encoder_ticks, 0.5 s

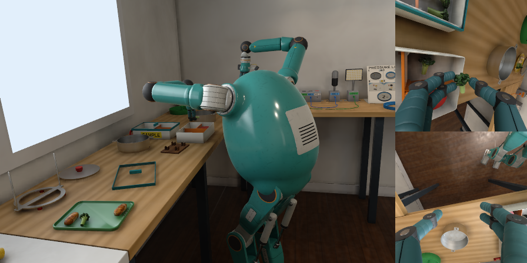R joints 21 127 9 107 -54 83 95, 398 -388 244, 8 3 -100, -34 94 0, 70, tips 0 -44 146, 12 43 147, -12 43 147. L joints 107 41 -77 98 -104 57 32, 540 -83 104, 33 -44 -83, 50 -67 55, 22, tips 0 23 146, 12 -19 146, -12 -15 146. Torso joints 436. Base. Camera -839 1177 507, 71 -66 -26, -69 -72 -7
2289,3488,2145,3265,1436,2996,3128,70,0,-44,146,12,43,147,-12,43,147,3263,2518,1173,3167,865,2697,2416,22,0,23,146,12,-19,146,-12,-15,146,436,0,0,2048

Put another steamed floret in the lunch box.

2291,3487,2144,3265,1435,2997,3128,70,0,-44,146,12,43,147,-12,43,147,3241,2528,1188,3118,946,2674,2243,7,0,19,145,12,-16,145,-12,-12,145,436,0,0,2048
